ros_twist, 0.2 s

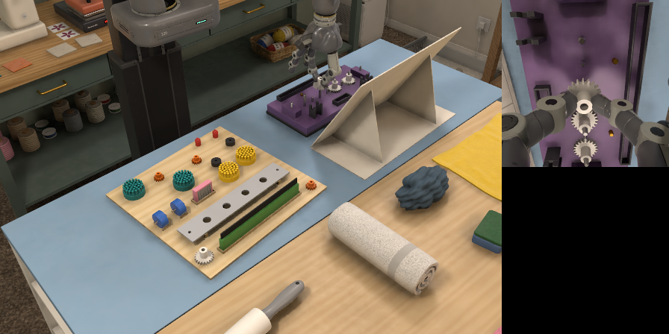R 478 304 966, -3 0 -100, -100 -4 3, 12, tips 0 -20 175, 30 95 177, 0 15 178, -30 95 176. Base. Camera 1562 -632 1808, -65 41 -64, 56 83 -4

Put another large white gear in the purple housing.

twist: {linear: {x: 0.002, y: -0.001, z: -0.038}, angular: {x: 0.00, y: 0.00, z: 0.00}}
gripper: {position: 0.000}
thumb: {thumb_x: 0.000, thumb_y: 0.000, thumb_z: 0.000}
index: {index_x: 0.000, index_y: 0.000, index_z: 0.000}
middle: {middle_x: 0.000, middle_y: 0.000, middle_z: 0.000}
ring: {ring_x: 0.000, ring_y: 0.000, ring_z: 0.000}
cmd_vel: {linear: {x: 0.000, y: 0.000}, angular: {z: 0.00}}
